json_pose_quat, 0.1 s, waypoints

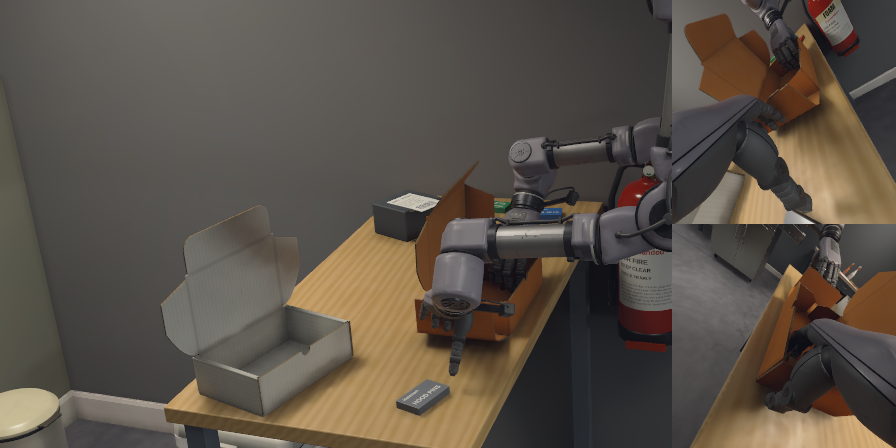R 385 -118 866, 1 4 -100, 12 99 4, 59, tips 15 11 125, 24 84 126, 5 85 125, -14 84 122, -36 85 109. L 409 231 897, 22 -11 -97, -31 93 -17, 96, tips 15 16 121, 26 -104 125, 5 -103 125, -16 -103 121, -39 -100 104. Base. Camera -124 1624 1665, 44 -83 -34, -90 -43 -11
{"right": {"position": [0.385, -0.118, 0.866], "rotation": [0.004, 0.059, 0.998, 0.018], "gripper": 0.059, "thumb": [0.015, 0.011, 0.125], "index": [0.024, 0.084, 0.126], "middle": [0.005, 0.085, 0.125], "ring": [-0.014, 0.084, 0.122], "little": [-0.036, 0.085, 0.109]}, "left": {"position": [0.409, 0.231, 0.897], "rotation": [0.099, -0.166, 0.978, -0.072], "gripper": 0.096, "thumb": [0.015, 0.016, 0.121], "index": [0.026, -0.104, 0.125], "middle": [0.005, -0.103, 0.125], "ring": [-0.016, -0.103, 0.121], "little": [-0.039, -0.100, 0.104]}, "base": [0.000, 0.000, 0.000]}

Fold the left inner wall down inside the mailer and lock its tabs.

{"right": {"position": [0.380, -0.118, 0.852], "rotation": [0.000, 0.062, 0.998, 0.009], "gripper": 0.065, "thumb": [0.015, 0.009, 0.125], "index": [0.024, 0.085, 0.126], "middle": [0.005, 0.095, 0.128]}, "left": {"position": [0.407, 0.225, 0.901], "rotation": [0.102, -0.163, 0.977, -0.089], "thumb": [0.015, 0.013, 0.123], "index": [0.025, -0.098, 0.126], "middle": [0.005, -0.096, 0.126], "ring": [-0.015, -0.098, 0.122], "little": [-0.038, -0.094, 0.107]}, "base": [0.000, 0.000, -0.001]}
